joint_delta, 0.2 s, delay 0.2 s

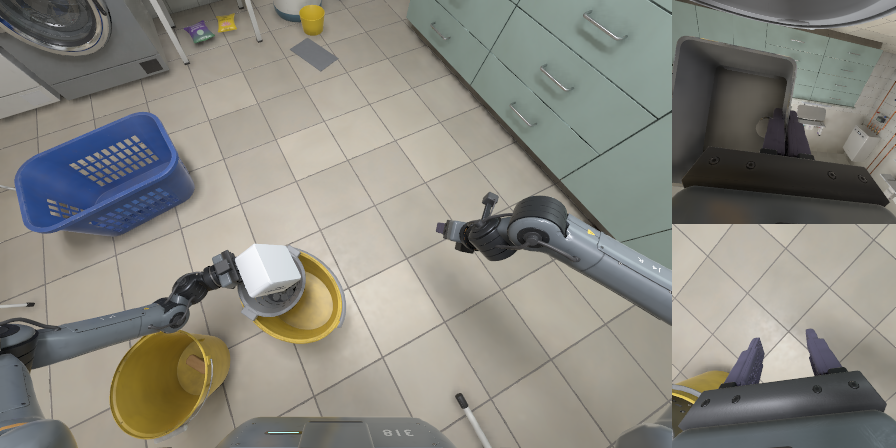R joints 56 68 -74 121 -68 -40 -35, 448 -330 448, 42 -8 -91, -20 -98 0, 60. L joints 40 62 -114 89 53 39 63, 391 223 402, 48 -88 1, 88 48 0, 8. Torso joints 68. Base. Head 0 69. Camera 216 0 1095, 36 0 -93, 0 -100 0

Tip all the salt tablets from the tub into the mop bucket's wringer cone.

L622531443604286346400493 B500500500 E500500
